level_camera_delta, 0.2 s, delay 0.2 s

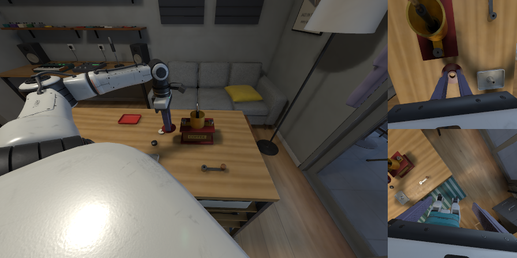R 247 73 92, 0 100 0, 68 0 -73, 128. L -122 407 476, 1 100 0, -2 0 -100, 27. Base. Head 47 42. Camera 508, 0 67 74, 100 0 0

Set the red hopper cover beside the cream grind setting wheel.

R500500500 L490564497500500501473 B500500500
